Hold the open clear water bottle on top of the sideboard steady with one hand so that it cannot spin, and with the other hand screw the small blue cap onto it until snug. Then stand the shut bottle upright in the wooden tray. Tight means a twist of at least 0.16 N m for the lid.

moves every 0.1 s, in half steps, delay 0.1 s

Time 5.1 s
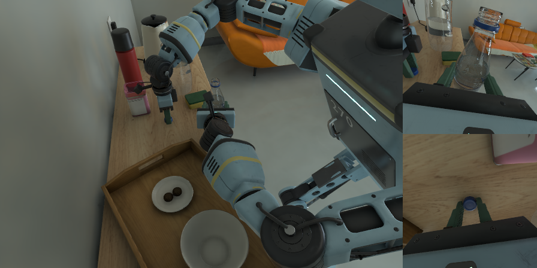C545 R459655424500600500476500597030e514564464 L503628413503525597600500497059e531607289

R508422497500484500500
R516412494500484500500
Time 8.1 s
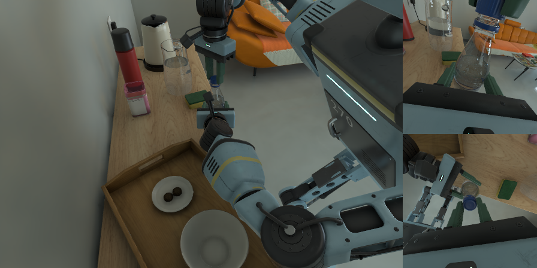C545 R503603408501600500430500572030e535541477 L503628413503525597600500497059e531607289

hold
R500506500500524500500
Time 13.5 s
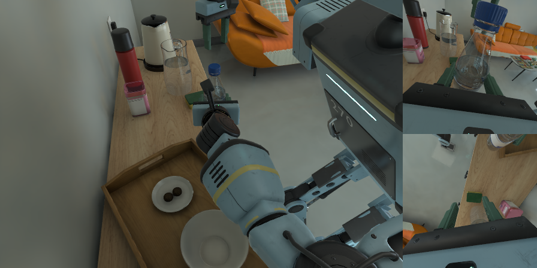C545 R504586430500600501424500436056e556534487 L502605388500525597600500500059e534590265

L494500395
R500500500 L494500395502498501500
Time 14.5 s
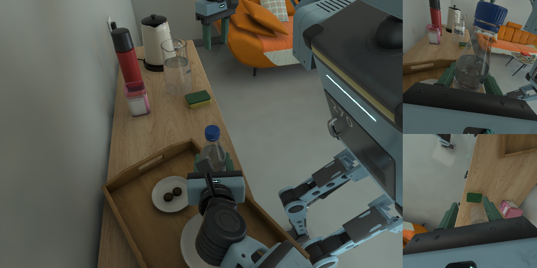C545 R504586430500600501424500436056e556534487 L499614343497525597600500503058e558601238

L500540500
L500530500
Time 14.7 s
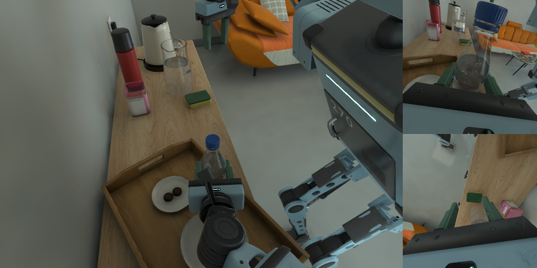C545 R504586430500600501424500436056e556534487 L499621343497525597600500503058e559605238

L502522501
hold
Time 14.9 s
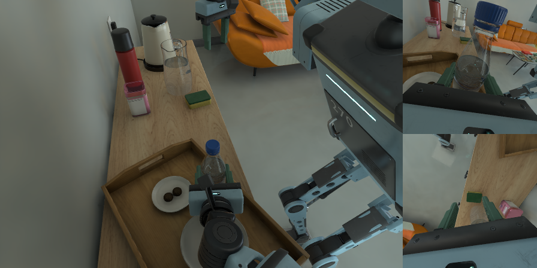C545 R504586430500600501424500436056e556534487 L499625343497525597600500503058e559607239

hold
hold
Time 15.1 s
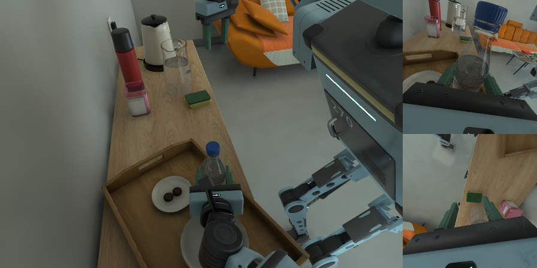C545 R504586430500600501424500436056e556534487 L499626343497525597600500503058e559607239

L500504500500500500540
L500504500500500500540
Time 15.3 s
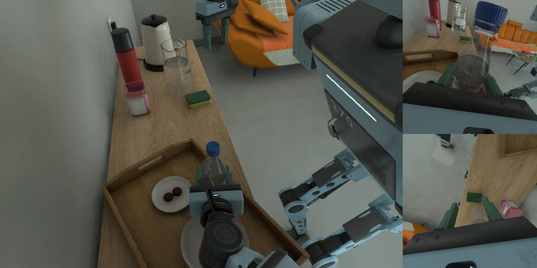C545 R504586430500600501424500436056e556534487 L499626343497525597600500503058e559607239

L500502500500500500540
L500500500500500500532
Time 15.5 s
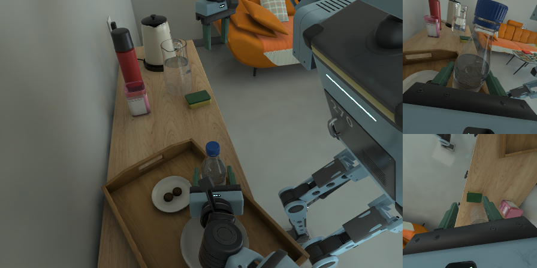C545 R504586430500600501424500436056e556534487 L499626343497525597600500503078e559607239

hold
hold
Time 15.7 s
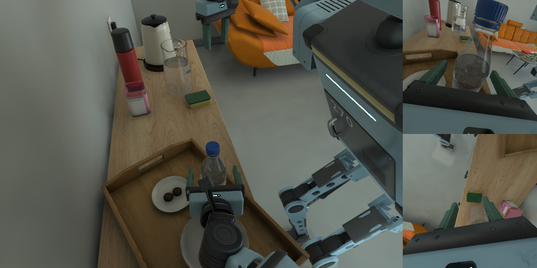C545 R504586430500600501424500436056e556534487 L499626343497525597600500503107e559607239

L500498496
L502492474e511488486
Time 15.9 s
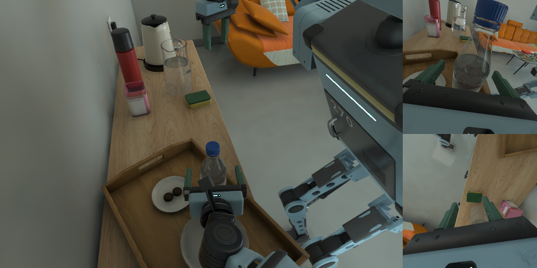C545 R504586430500600501424500436056e556534487 L499626343497525597600500503110e559607239

L501484447e524482474
L502478428e535490470
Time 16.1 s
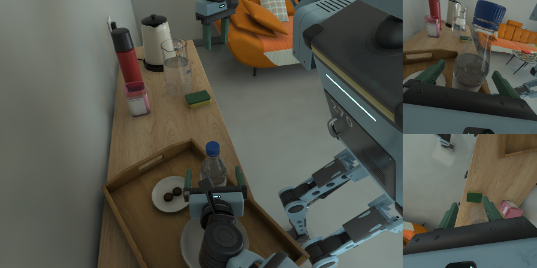C545 R504586430500600501424500436056e556534487 L499626341497525597600500503110e560606238

L502476419e542498469
L503476421
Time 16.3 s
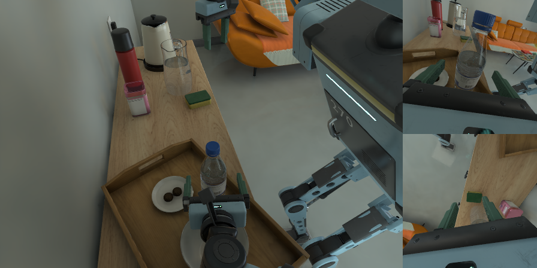C545 R504586430500600501424500436056e556534487 L499623333497525597600501503110e564605235

L504478428501500498500
L502480441
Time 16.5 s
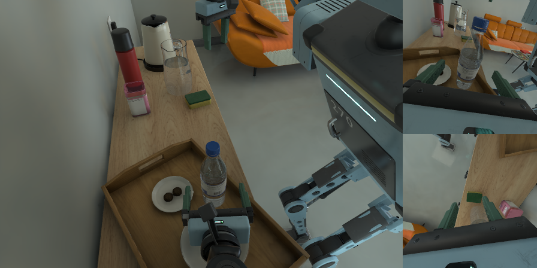C545 R504586430500600501424500436056e556534487 L499621326496525597600500504110e568605231

L501486452
L500492473
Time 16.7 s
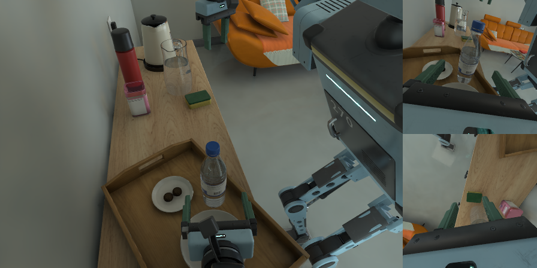C545 R504586430500600501424500436056e556534487 L500619318496525597600500504110e571603229

L502498492
hold
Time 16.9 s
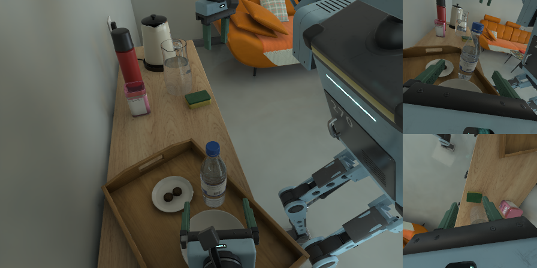C545 R504586430500600501424500436056e556534487 L500618314496524597600500504110e572603228

hold
hold
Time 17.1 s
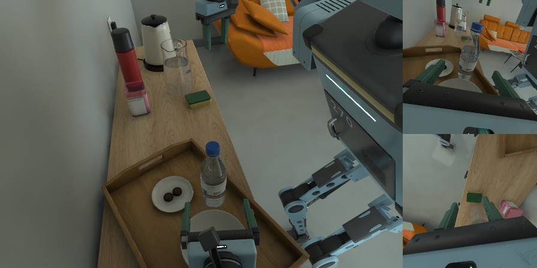C545 R504586430500600501424500436056e556534487 L500618314497524597600500504110e572603228

hold
hold
